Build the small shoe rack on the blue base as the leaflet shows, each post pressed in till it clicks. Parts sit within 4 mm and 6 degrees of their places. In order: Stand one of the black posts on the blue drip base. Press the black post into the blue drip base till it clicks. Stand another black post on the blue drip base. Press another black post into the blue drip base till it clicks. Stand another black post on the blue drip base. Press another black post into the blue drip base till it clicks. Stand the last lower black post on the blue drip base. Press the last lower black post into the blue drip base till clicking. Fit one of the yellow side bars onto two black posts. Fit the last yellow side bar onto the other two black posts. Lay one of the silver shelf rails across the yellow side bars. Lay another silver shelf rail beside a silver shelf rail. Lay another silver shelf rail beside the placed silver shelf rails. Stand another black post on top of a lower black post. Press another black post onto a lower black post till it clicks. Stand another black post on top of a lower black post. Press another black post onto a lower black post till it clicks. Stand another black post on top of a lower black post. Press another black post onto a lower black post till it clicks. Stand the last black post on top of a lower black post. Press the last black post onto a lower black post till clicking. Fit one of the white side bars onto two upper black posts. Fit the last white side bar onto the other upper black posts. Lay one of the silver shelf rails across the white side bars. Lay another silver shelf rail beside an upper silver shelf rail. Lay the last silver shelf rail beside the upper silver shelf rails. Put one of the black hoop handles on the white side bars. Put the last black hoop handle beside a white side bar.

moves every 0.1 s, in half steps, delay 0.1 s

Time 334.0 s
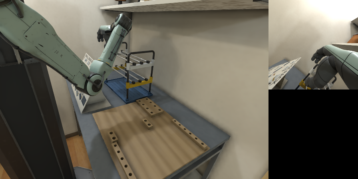C527 R451540481473586544451448570069t519512648i531601650m509600650r487548579e452566386

hold
hold
hold
hold
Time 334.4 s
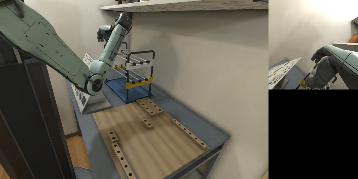C527 R451540481472586543451449571069t519512648i531601650m509600650r487548579e452566386

hold
hold
hold
hold
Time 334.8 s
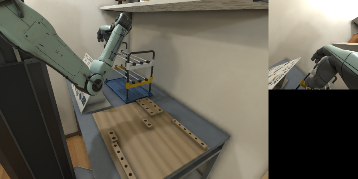C527 R451540481472586543451449570069t519512648i531601650m509600650r487548579e452566386

hold
hold
hold
hold
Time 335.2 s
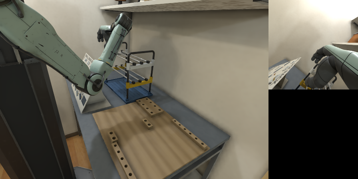C527 R451540481472586543451449570069t519512648i531601650m509600650r487548579e452566386

done
